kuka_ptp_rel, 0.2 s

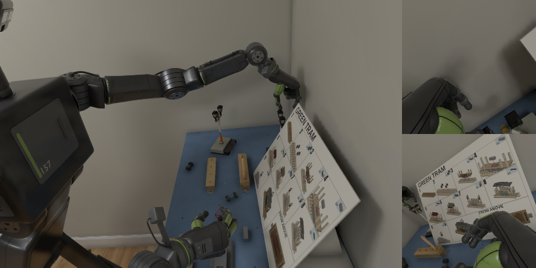R joints 39 46 -67 109 -141 12 -88, 463 -8 130, -5 94 -35, 100 5 0, 30, tips 15 24 124, 24 69 125, 6 69 126, -10 40 66, -21 39 59. L joints 74 34 -37 40 45 -68 -3, 689 442 200, -2 5 -100, -100 -8 1, 22, tips 18 -22 125, 15 -73 126, 6 -44 74, -10 -40 66, -21 -39 60. Torso joints 460. Base. Camera 571 -480 635, -20 85 -49, 98 14 -14

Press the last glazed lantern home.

R: PTP_REL {A1 -0.52, A2 0.10, A3 0.51, A4 0.49, A5 -0.41, A6 0.28, A7 0.06}
R: GRIP(30.3)
L: PTP_REL {A1 0.56, A2 1.84, A3 0.54, A4 4.53, A5 0.08, A6 -3.87, A7 1.48}
L: GRIP(21.0)
L: SET_thumb({thumb_x -1.3, thumb_y 0.6, thumb_z 0.1})
SET_base({forward 0.1, left 0.0, turn_left -0.04})
